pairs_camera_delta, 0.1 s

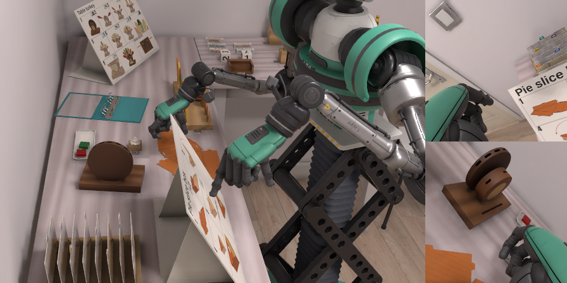R -133 -9 1838, -7 86 50, -93 12 -34, 27, tips 16 17 107, 16 75 107, 6 43 73, -10 40 62, -22 40 56. L 56 86 1176, -5 87 50, 93 -14 34, 72, tips 15 12 123, 16 -105 124, 6 -43 75, -10 -40 66, -21 -39 60. Base. Camera 978, 5 -87 -50

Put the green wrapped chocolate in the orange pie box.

R: position x=-53 y=-18 z=-2 rotation rx=-0.3 ry=+4.1 rz=+2.4 grip=+1 thumb thumb_x=+0 thumb_y=+0 thumb_z=+0 index index_x=+0 index_y=+0 index_z=+0 middle middle_x=+0 middle_y=+0 middle_z=+0 ring ring_x=+0 ring_y=+0 ring_z=+1 little little_x=+0 little_y=+0 little_z=+1 | L: position x=+0 y=+0 z=+0 grip=-1 thumb thumb_x=+0 thumb_y=+0 thumb_z=+0 index index_x=+0 index_y=+0 index_z=+0 middle middle_x=+0 middle_y=+0 middle_z=+0 ring ring_x=+0 ring_y=+0 ring_z=+0 little little_x=+0 little_y=+0 little_z=+0
